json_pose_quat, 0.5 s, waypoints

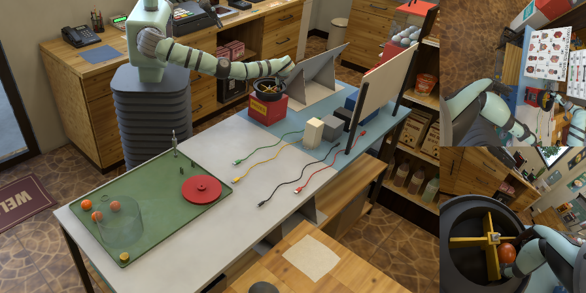R 606 -79 161, 0 -1 -100, 15 99 -1, 26, tips 13 14 104, 13 65 106, 5 38 53. L 300 301 374, 36 -93 -8, -39 -23 89, 81, tips 13 10 103, 18 -89 104, 3 -90 105. Base. Camera 342 -1691 1063, -1 79 -62, 100 2 1
{"right": {"position": [0.606, -0.079, 0.161], "rotation": [0.002, -0.074, -0.997, 0.004], "gripper": 0.026, "thumb": [0.013, 0.014, 0.104], "index": [0.013, 0.065, 0.106], "middle": [0.005, 0.038, 0.053]}, "left": {"position": [0.300, 0.301, 0.374], "rotation": [0.620, 0.735, -0.033, 0.272], "gripper": 0.081, "thumb": [0.013, 0.010, 0.103], "index": [0.018, -0.089, 0.104], "middle": [0.003, -0.090, 0.105]}, "base": [0.000, 0.000, 0.000]}

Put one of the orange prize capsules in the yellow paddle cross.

{"right": {"position": [0.605, -0.079, 0.184], "rotation": [0.002, -0.074, -0.997, 0.000], "gripper": 0.034, "thumb": [0.014, 0.008, 0.104], "index": [0.013, 0.070, 0.106], "middle": [0.005, 0.038, 0.052]}, "left": {"position": [0.299, 0.301, 0.374], "rotation": [0.620, 0.735, -0.034, 0.273], "middle": [0.003, -0.089, 0.105]}}
